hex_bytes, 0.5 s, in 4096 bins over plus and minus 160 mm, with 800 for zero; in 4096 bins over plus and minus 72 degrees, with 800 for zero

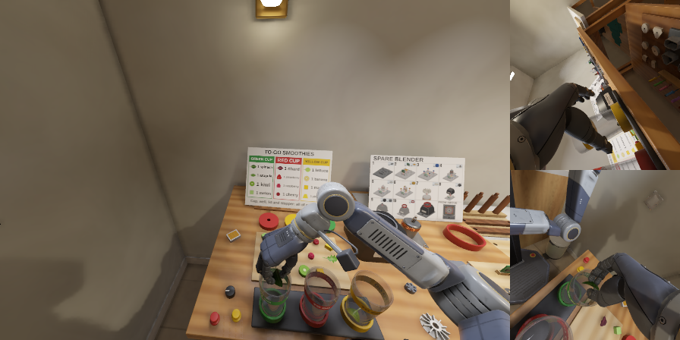R 53 435 234, 1 100 -1, -98 0 -18, 12, tips 15 33 125, 24 60 125, 6 60 125, -10 40 63, -22 40 57. L 277 548 132, 8 18 98, -100 0 8, 96, tips 15 12 123, 21 -106 124, 4 -106 125, -13 -107 122, -27 -102 104. Base. Camera 614, 0 50 87, 100 0 0

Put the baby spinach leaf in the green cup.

7E07D47917FE8017F2AD77FD7578047FC8A68008008A68018018008177FD7FF80E800800800800800800000800800800800800800800800800800800800800800800800800800
